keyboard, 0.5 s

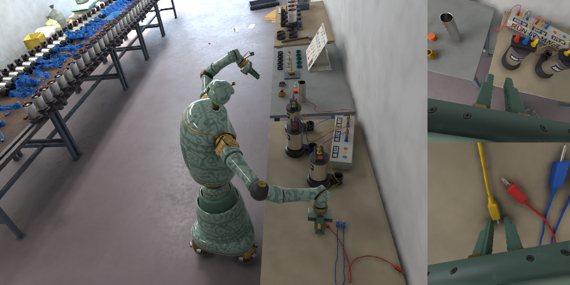R 286 1413 1013, -6 96 -26, 98 0 -22, 20. L 115 1041 1988, 64 77 -9, -13 -1 -99, 20. Base. Camera 1428, -10 61 79, 99 17 0

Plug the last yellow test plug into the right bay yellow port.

R> d7 r29 w28 k6 j1
